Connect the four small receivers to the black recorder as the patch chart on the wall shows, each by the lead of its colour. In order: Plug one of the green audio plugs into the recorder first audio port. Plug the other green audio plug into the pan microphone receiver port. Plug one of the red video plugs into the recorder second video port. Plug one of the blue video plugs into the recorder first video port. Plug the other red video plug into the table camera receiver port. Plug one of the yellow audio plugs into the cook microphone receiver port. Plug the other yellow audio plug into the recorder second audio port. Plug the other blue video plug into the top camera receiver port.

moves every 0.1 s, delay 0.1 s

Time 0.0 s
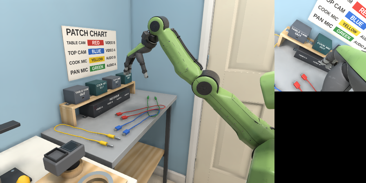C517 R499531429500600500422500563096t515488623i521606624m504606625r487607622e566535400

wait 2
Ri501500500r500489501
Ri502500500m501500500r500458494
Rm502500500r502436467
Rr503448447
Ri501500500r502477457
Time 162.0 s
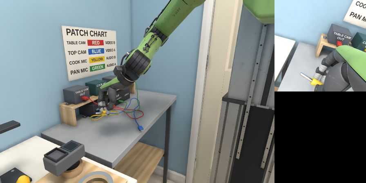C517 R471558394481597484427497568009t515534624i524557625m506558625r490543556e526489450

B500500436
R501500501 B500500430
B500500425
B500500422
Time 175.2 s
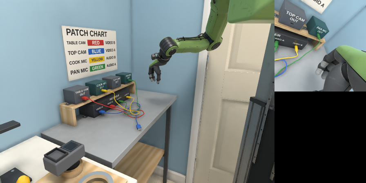C517 R527548472507599512455493589033t515522624i524571625m506571625r490540566e600495479

R514495481497490498500
hold
R500501498
R499501499500500499500
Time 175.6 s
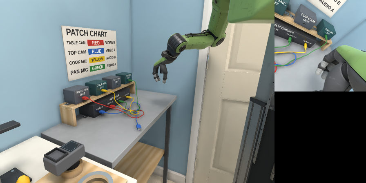C517 R532546465508599510444497583033t515522624i524571625m506571625r490540566e604490481

hold
hold
hold
B500500507
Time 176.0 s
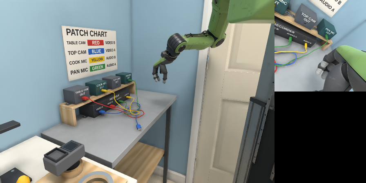C517 R532546465509599510444497583033t515522624i524571625m506571625r490540566e604491480

R500500500 B500500520
B500500536
R499500499 B500500549
B500500559
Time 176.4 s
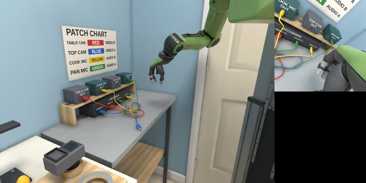C517 R526546459508599510438497578033t515522624i524571625m506571625r490540566e598491480

R499500499 B500500566
B500500571
B500500573
B500500571
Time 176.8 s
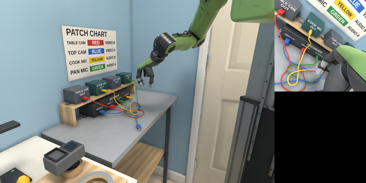C517 R507546439506599512421497562033t515522624i524571625m506571625r490540566e572491476

B500500566
B500500560
B500500550
B500500538
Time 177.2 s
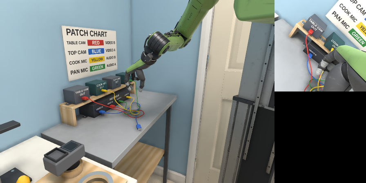C517 R497546421503599513411497546033t515522624i524571625m506571625r490540566e553491468

B500500523
R501500501 B500500510
hold
hold
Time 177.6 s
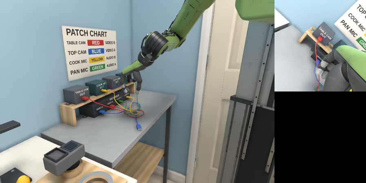C517 R495546416503599513409497542033t515522624i524571625m506571625r490540566e549491466

hold
hold
R497512499498493499500
R494524499497486498500
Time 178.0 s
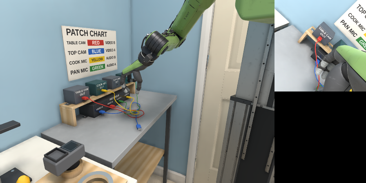C517 R494548416503599512408498539033t515522624i524571625m506571625r490540566e549490467

R495528500496484498500
R497527500495484498500
R500526501495484498500
R502525503495484498500
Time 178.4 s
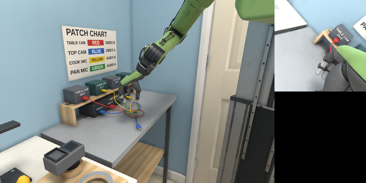C517 R493559416504600507402502518033t515522624i524571625m506571625r490540566e551487469

R504524504495484498500
R506522505494484498500
R508519506494484498500
R510518507494484498500
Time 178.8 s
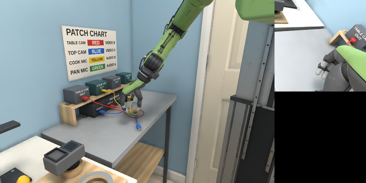C517 R495569418506600501400506494033t515522624i524571625m506571625r490540566e552482472

R512516508493485498500
R514514509494486498500
R509508506496491499500
hold
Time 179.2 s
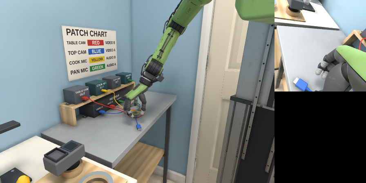C517 R501576421510599494405507471033t515522624i524571625m506571625r490540566e552476475

hold
hold
hold
R502510495496505501500
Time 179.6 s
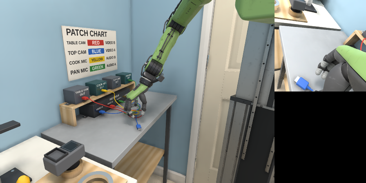C517 R501576421510599493405507471033t515522624i524571625m506571625r490540566e552476475

R504521490492509502500
R504523488492508503500
R502519490495506502500
R500515494
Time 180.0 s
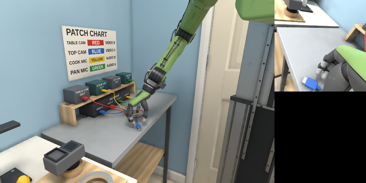C517 R502584417505598482402502481033t515522624i524571625m506571625r490540566e564490469

R500512497500501501500
hold
R501503501t500504500i500497500m500497501
Rt500505500i500496500
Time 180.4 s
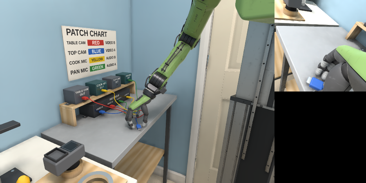C517 R501587416504598482402500482032t515522624i524571625m506569624r490540566e567493466

Ri500496500
Rt500504500i500496500m500498501
Rt500504500i500496500
Rt500504500i500496500m500498501
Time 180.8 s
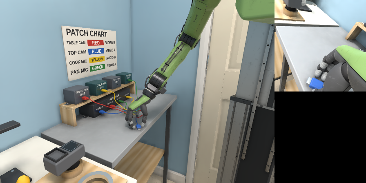C517 R501587415503598482402500482025t515526624i524566625m506566624r490540566e566493466

Rt500505500i500496500
Rt500505500i500496500m500498501
Rt500505500i500495500m500498501
Rt500502499i499499500m500502501
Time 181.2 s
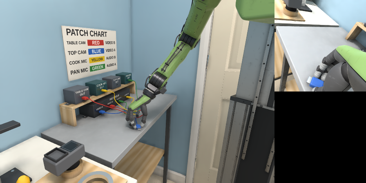C517 R501587415504598482402500482018t515530625i524562626m506564624r490540566e567493466

Rt501510497i499496498m500499500r500500499
Rt502518494i498492497m500495498r500500497
Rt503523492i498489496m500492498
Rt503521493i498488496r500500497
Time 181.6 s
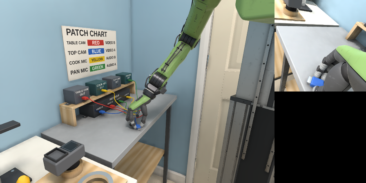C517 R501587415504598482402500482015t515533624i524562625m506564623r490540563e567493466

Rr500500497
R503500503m499492498
R504491505502499498500r500500497
R504481506503498496500
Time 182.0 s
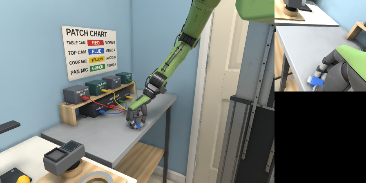C517 R502587416504598483402501482015t515533624i524562625m506564624r490540561e567493466

R502471507504500495500t502513496i498491497m500495498r500501497
R500466509506504493500
R498466508508507493500t502514495r500501498
R498469506509509495500t502517494i498489496m500494497r500501499
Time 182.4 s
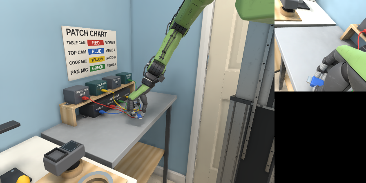C517 R502574420512599490402511485015t515532624i524562625m506563624r490541558e555479474

R499471503508509497500t503519493i498488496m500493497r500501499
R501473501507509498500t503520493m500492497r500501499
R502483500r500501499
R501494500502502500500r500501499
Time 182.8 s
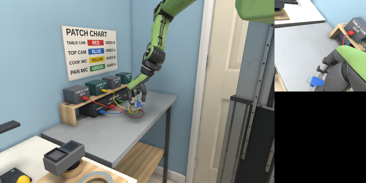C517 R502562421516599499401516500015t515533624i523562625m506563624r490542556e533460475

Rt502517495i499490497m499494498
Rt502513496i499491497m499495498
hold
B500500492
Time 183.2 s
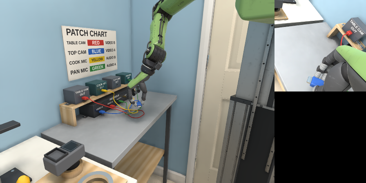C517 R502562421515599500401515500015t515532624i524562625m506563624r490543556e533460475

B500500477
R501500501 B500500459
B500500446
B500500437
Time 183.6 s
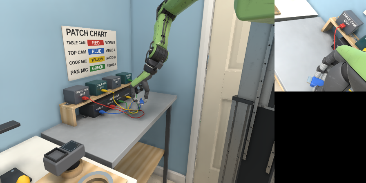C517 R508562432516599498402516511015t515532624i524562625m506563624r490543556e544460482

B500500432
B500500432
B500500437
B500500446
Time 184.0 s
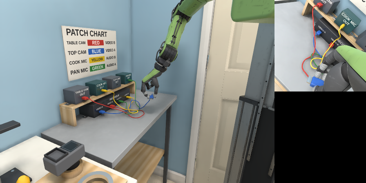C517 R522562450515599495406516531015t515532624i524562625m506563624r490543556e568460491

B500500458
B500500474
hold
R499499499
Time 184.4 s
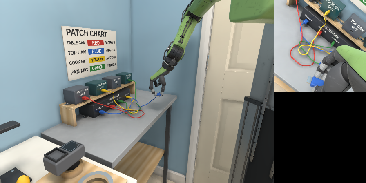C517 R529562456514599494409515539015t515532624i524562625m506563624r490543556e578460494

hold
hold
R501500500
hold
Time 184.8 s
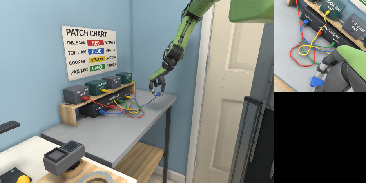C517 R529562456514599494409516538015t515532624i524562625m506563624r490543556e578460494

hold
R498499501501501501500
R491498506503507503500
R484497511504513506500
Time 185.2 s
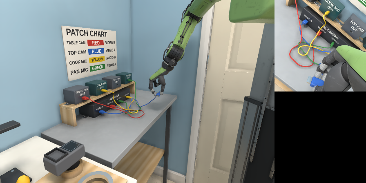C517 R528561456513599495410514540015t515532624i524562625m506563624r490543556e578461494

R480496513505516507500
R479497513505517507500
R480498514505517506500
R480498514504517505500t502515496
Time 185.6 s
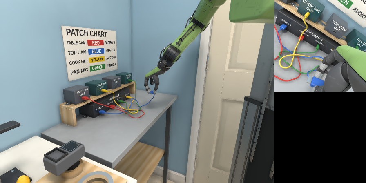C517 R519560463501600501423501564015t515532624i524562625m506563624r490543556e587475489

R479499515503518505500t502517494i498490497m500493497
R480499515502518505500t501514496i499492498m500495498
R481499515502518505500
R481499516502518504500
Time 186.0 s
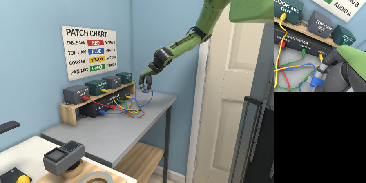C517 R510560470495600505444493582015t514532624i524562625m506563624r490543556e587488482

R482500515501518504500
R482500515501518504500
R483500514500518504500
R484500514500518504500
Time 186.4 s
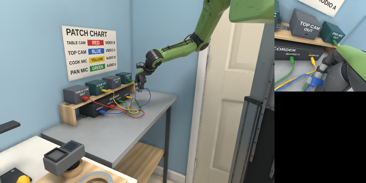C517 R503561475491599507465490593015t514532624i524561625m506563624r490543556e583495477

R484500514500518504500
R484500513500518504500
R484499512500518504500
R485499512499518503500
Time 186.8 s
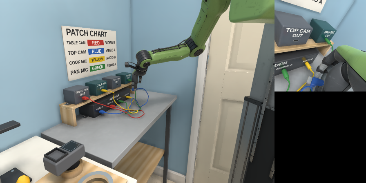C517 R495561481488599509496490599015t514532624i524561625m506563624r490543556e573504470

R485498512500518503500
R486498511499518503500
R487497511499519503500t503515495i498491497m500494498
R487496511500519503500t503513496i498492497m500495498
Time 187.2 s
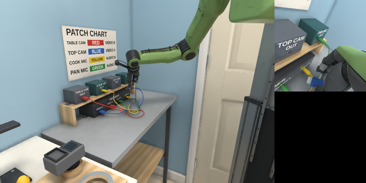C517 R488561486486598512525492597015t514532624i524561625m506563624r490543556e562507464

R487496510499518503500t503516495i498491497m500494498
R487496509499517503500t502513496m500495498
R483496510499513503500t502516495i499490497m500494498
R480497511498508502500t502518494i499489496m499493497
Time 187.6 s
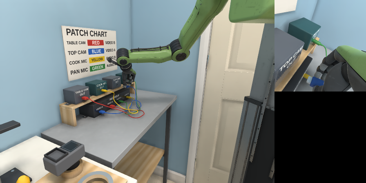C517 R483559490485598513546495588015t515532624i524562625m506563624r490543556e553507461

R483498510498504501500t502520493i498488496m499492497
R487499508499501501500
R493499505
R498499502500500501500t502513496i499492497m500495498
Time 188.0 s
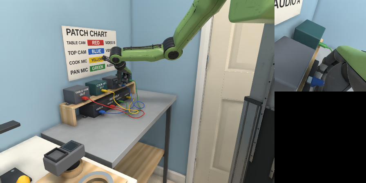C517 R476559494484598511551498586015t515532624i524561625m506563624r490543556e544505459

hold
hold
hold
hold
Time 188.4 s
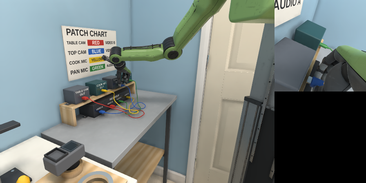C517 R475559494484598511551499586015t515532624i524561625m506563624r490543556e544505459

R499499501
R497499502
R496500502499500500500
R496500502
R496500502499500500500
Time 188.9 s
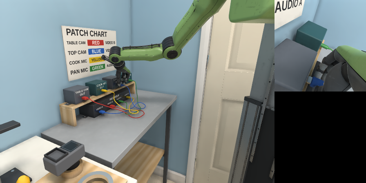C517 R474559495484598511551499586015t515532624i524561625m506563624r490543556e543504458

R495499502
R495499502
R495500502t503516495i498491497m500494498
R496500502500500501500t504518494i498490497m500493497
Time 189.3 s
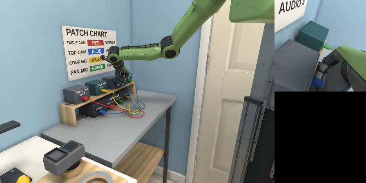C517 R473559496484598510551500586015t513532624i524561625m506563624r490543556e540503458

Rt505520493i498489496m500492496
hold
hold
R496500502
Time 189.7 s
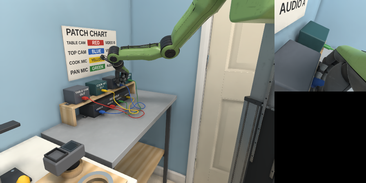C517 R473559496483598510552500586015t513532624i523561625m506563623r490543556e540503458

R494500503
R493500503499499501500
R493501503
R493501504t509520493m499491497
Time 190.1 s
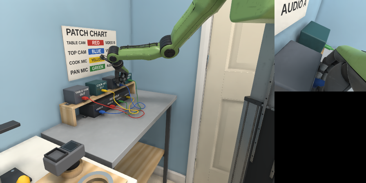C517 R472559497483598509551501586014t511533624i523561625m506563623r490543556e539503457

R493500503
R494500503
R495500502500500501500
R498500501t510520493
